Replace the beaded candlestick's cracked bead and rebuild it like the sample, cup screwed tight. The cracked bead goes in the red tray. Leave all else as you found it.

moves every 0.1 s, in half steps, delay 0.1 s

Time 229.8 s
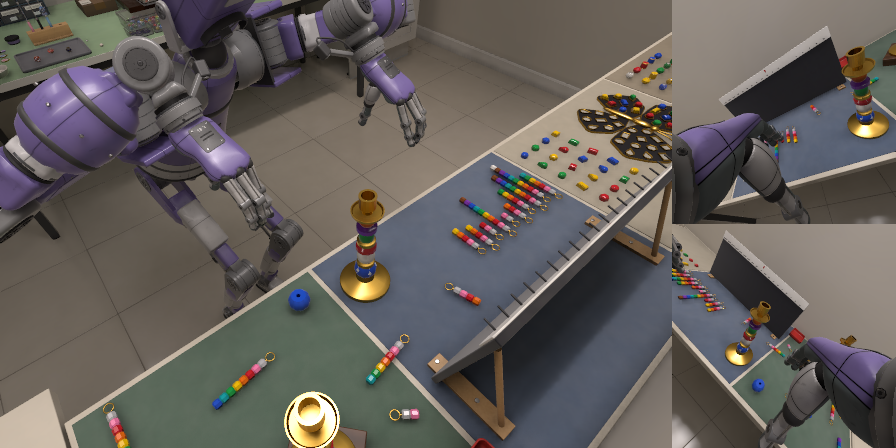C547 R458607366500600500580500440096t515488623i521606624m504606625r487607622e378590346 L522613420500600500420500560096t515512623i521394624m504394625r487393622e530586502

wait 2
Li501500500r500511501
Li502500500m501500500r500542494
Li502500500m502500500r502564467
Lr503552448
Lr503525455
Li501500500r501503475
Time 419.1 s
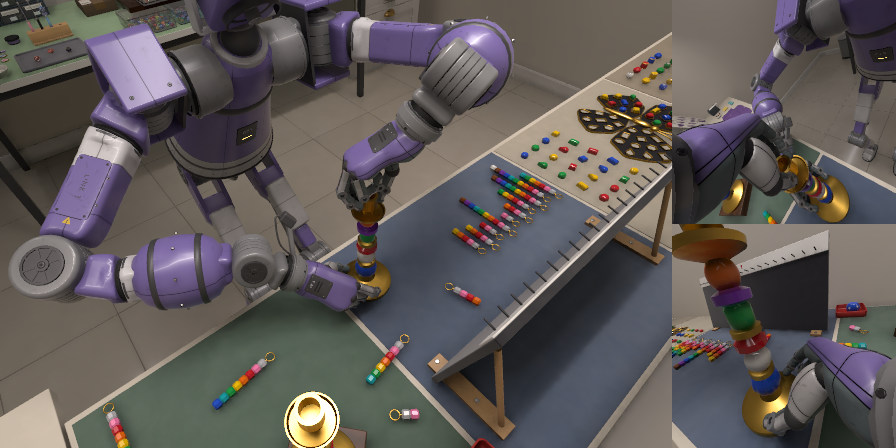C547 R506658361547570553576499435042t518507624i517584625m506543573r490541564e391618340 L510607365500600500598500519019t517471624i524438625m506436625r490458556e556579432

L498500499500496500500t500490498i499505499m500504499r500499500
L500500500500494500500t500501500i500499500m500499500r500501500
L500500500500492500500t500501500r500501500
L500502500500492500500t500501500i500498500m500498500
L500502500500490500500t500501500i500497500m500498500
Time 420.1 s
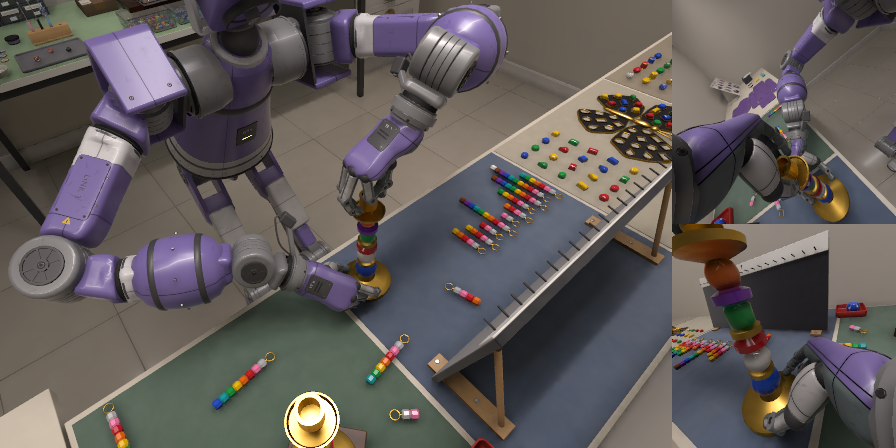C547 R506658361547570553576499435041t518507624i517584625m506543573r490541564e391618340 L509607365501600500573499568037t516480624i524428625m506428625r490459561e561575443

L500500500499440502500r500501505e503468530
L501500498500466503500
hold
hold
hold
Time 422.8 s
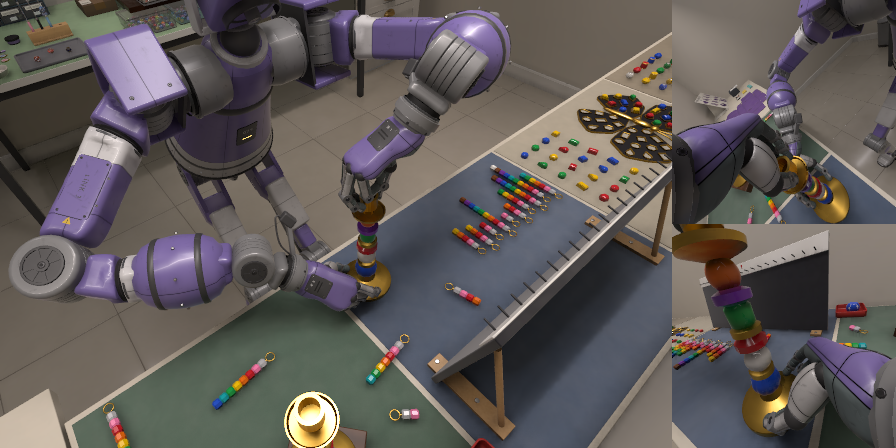C547 R506658361547570553576499434041t518508624i517584625m506543573r490541564e391618340 L509607365500600499594500535018t518471624i524439625m505437625r490459557e558579436

L501500498502514501500t498466485r500499499
L500500497500512500500
L498500499500510500500
L500500497501510498500t497466485r500499500
L500500497501510498500
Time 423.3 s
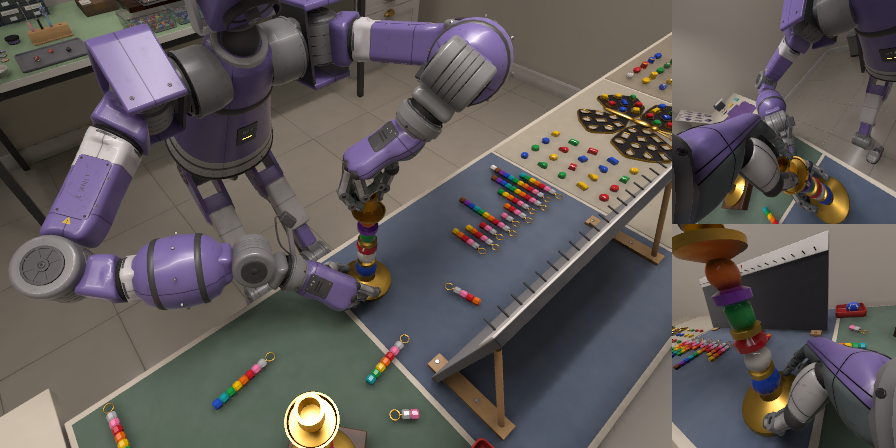C547 R506658361547570553575499434041t518508624i516584625m506543573r490541564e391618340 L509607365499600500597501523018t518471624i524439625m505437625r490458556e557579433

L498500499500506500500
hold
Lt496466485
hold
Lt497474490i498512495m501514494
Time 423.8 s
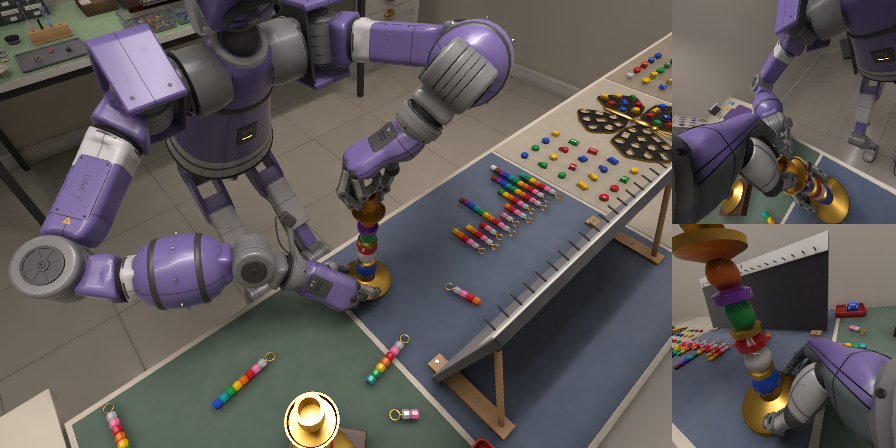C547 R506658361547570553575499434041t518508624i516584625m506543573r490541564e391618340 L509607365500600500598500520018t518471624i524439625m505437625r490457556e557580433

L500500497500498500500t499491498i499504499m501505499e500492503
L500500497500496500500t501500500i500499500m500499500
L501500498500494500500t501501500i500498500
L501502498500494500500i500498500m499498500
L500502500500494500500t499501500i500498500m499498500
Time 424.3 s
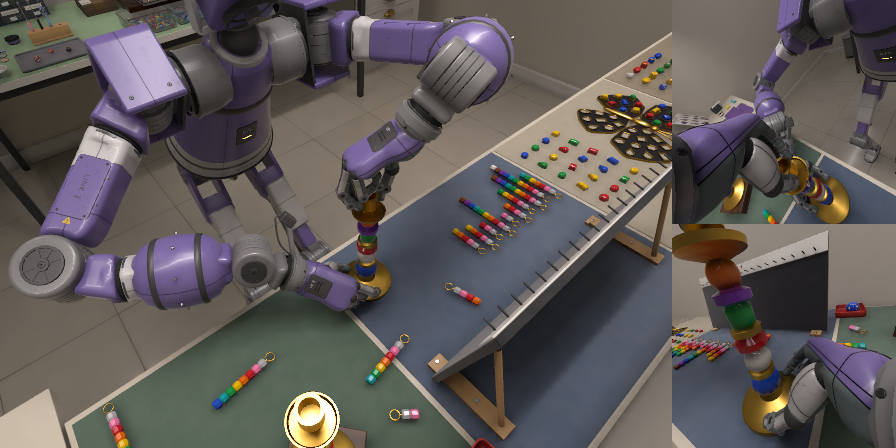C547 R506658361547570553575499434041t518508624i516585625m506543573r490541564e391618340 L509607365500600500598500522022t519474625i524437625m505435626r490457556e557579433

L500502500500490500500t499504500i500493500m500494500r500501501
L501500498500474500500t497506500i500492500m501494500r500501505
L501500498500454500500r500503506
L502500501500428500500t498501500m501498500r500502507e518476550
L502500501500410500500t499499500r500501505
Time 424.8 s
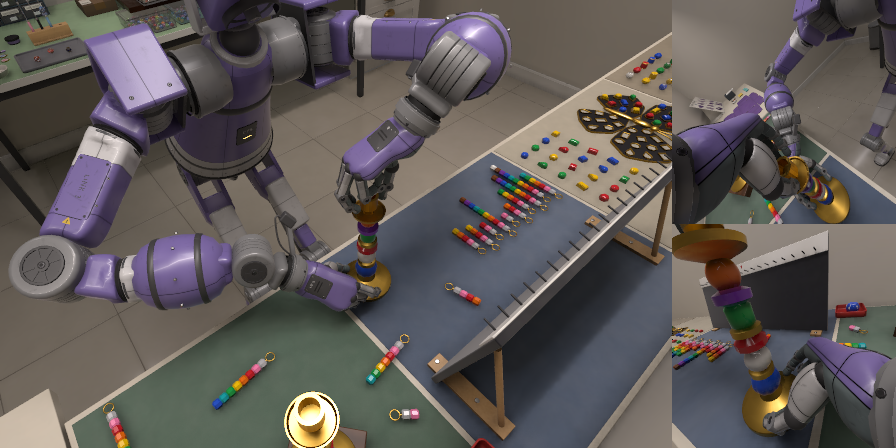C547 R506658361547570553575499434041t518508624i516584625m506543573r490541564e391618340 L509607365500600500588500547036t516480625i524429625m505429626r490459561e560576441

L500500500499420502500m501500500
L501500498499440502500r500500502e503468530
L501500498502468501500
hold
L500502500500498500500
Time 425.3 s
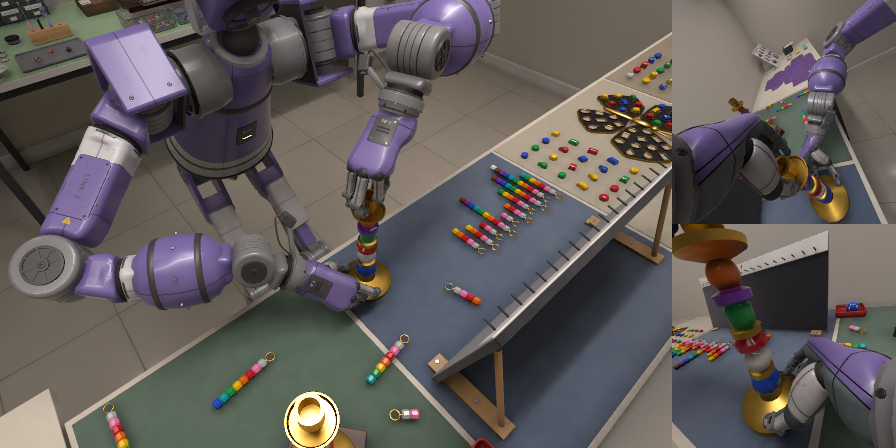C547 R506658361547570553575499434041t518508624i516585625m506543573r490541564e391618340 L509607365500600500551500586035t516478625i524428625m506428626r490460566e561570448

hold
hold
L501502498500502500500t499497500i500503500m500504500
Lt499494500i500505500m500506500
L501500498502502501500i500505500m500506500
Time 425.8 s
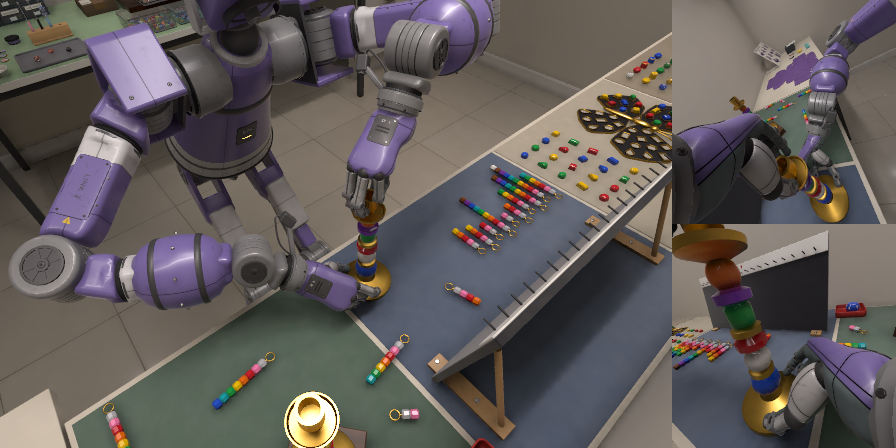C547 R506658361547570553575499434041t518508624i516585625m506543573r490541564e391618340 L509607365500600500551500586034t515478625i524429625m506429626r490460566e561570448

L501500498502504501500t500495500i500505500m500506500
Lt500495500i500505500m500501499
L502502501500502500500t501500500i500505500
L502502501500502500500i500503500
L501500498500506500500t501486496i499506498m500510497r500500499
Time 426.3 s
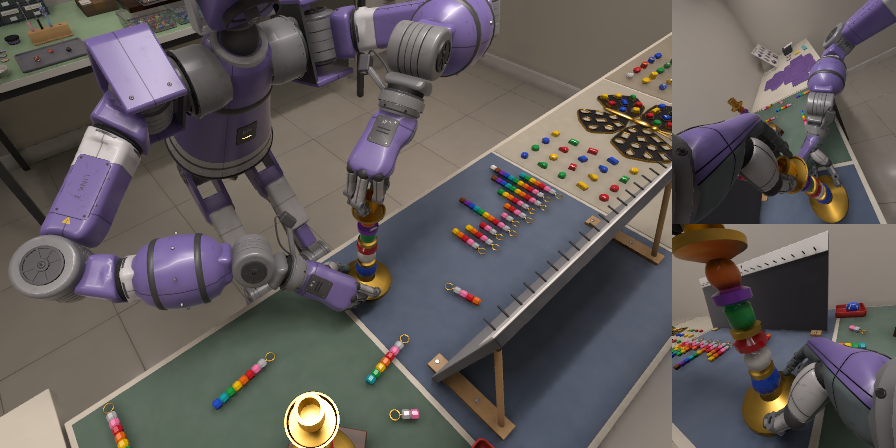C547 R506658361547570553575499434041t518508624i516585625m506543573r490541564e391618340 L509607365500600500553500585023t515473625i524436626m506433626r490460566e561570447

L501500498500516500500t502475492i498511496m499515495r500500497
L503500500500526500500m499513495
L503500500500530500500t502474491i498511496m499514495r500500497
L501500498500530500500t500475491r500500497
L501500498500530500500t499474490i498512496m500515494
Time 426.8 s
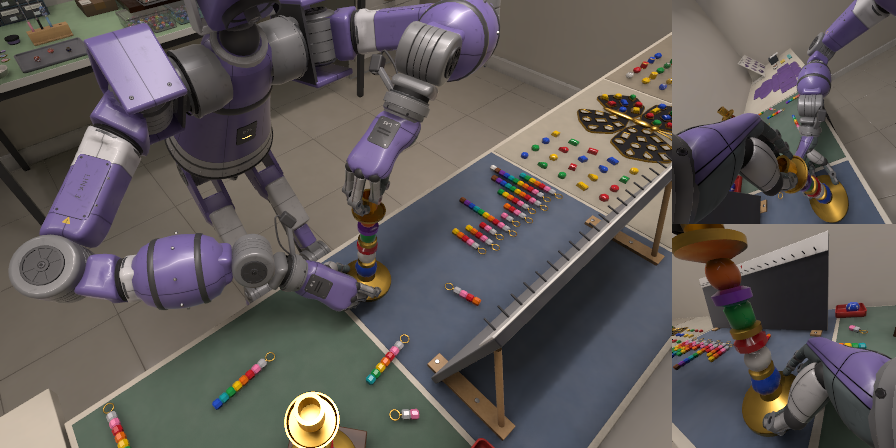C547 R506658361547570553575499434041t518508624i516585625m506543573r490541564e391618340 L509607365500600500568500573019t518470624i524438625m505435625r490460562e561574445

L500500500500532500500t499472489i498513496r500500497
L500500500500530500500t499469487i497514495m500516493r500499497
L501500498500532500500t499466485i497516494m500518492e493508482
L501500498500532500500r500499498
L501500498500530500500t498466485r500499498
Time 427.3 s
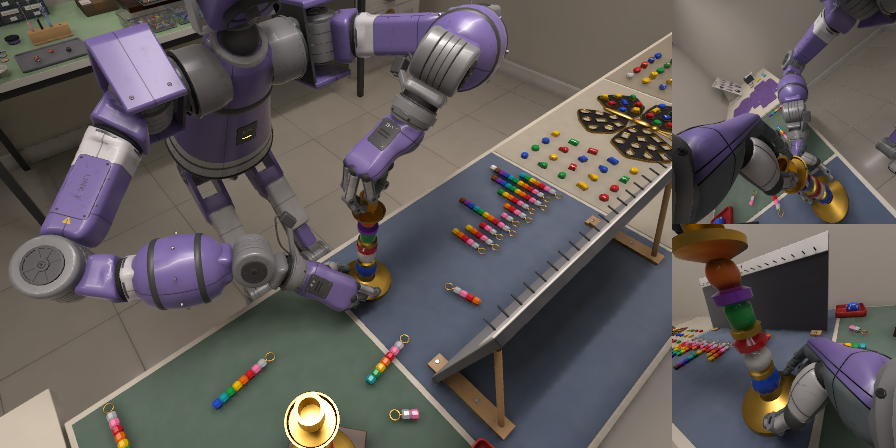C547 R506658361547570553575499434041t518508624i516584625m506543573r490541564e391618340 L510607365500600500586500550018t519470624i524438625m504436625r490459558e560577440

L498500499500530500500t497466485
L498500499500530500500
L500500497500522500500t496466485r500499499
L500500497500514500500
L498500499500512500500
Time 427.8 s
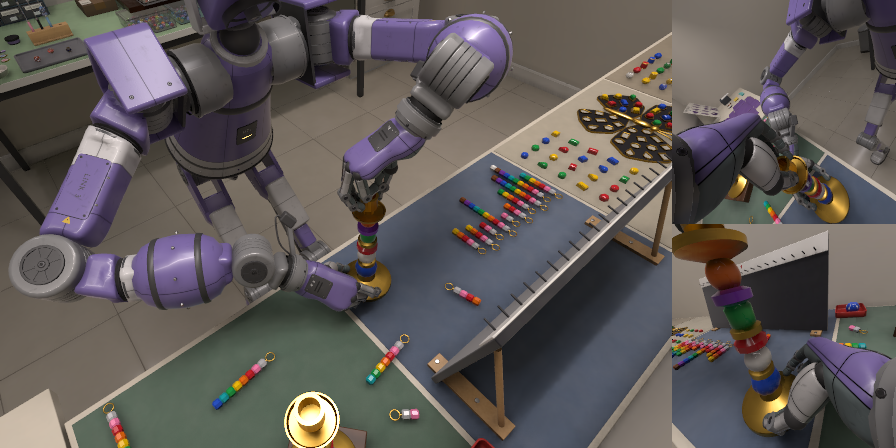C547 R506658361547570553575499434041t518508624i516584625m506543573r490541564e391618340 L510607365500600499595500530018t519470624i524439625m504436625r490458556e558579435

L498500499501512498500
L500500497501510498500t495466484i497515494m501518491
L500500497500510500500
hold
hold
